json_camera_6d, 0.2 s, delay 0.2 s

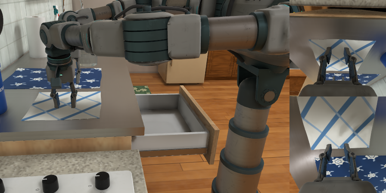R -284 -65 963, -3 98 21, -99 0 -15, 37. L -249 18 781, -6 85 53, -99 1 -13, 37. Base. Camera 1290, 4 -92 -38
{"right": {"position": [-0.284, -0.065, 0.963], "rotation": [0.148, 0.217, -0.965, -0.988, 0.001, -0.151], "gripper": 0.037}, "left": {"position": [-0.249, 0.018, 0.781], "rotation": [0.113, 0.534, -0.838, -0.992, 0.011, -0.127], "gripper": 0.037}, "base": [0.000, 0.000, 0.000]}

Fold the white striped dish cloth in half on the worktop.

{"right": {"position": [-0.291, -0.050, 0.973], "rotation": [0.131, 0.216, -0.968, -0.991, -0.005, -0.135], "gripper": 0.037}, "left": {"position": [-0.258, 0.031, 0.788], "rotation": [0.106, 0.539, -0.836, -0.993, 0.014, -0.117], "gripper": 0.037}, "base": [0.000, 0.000, 0.000]}
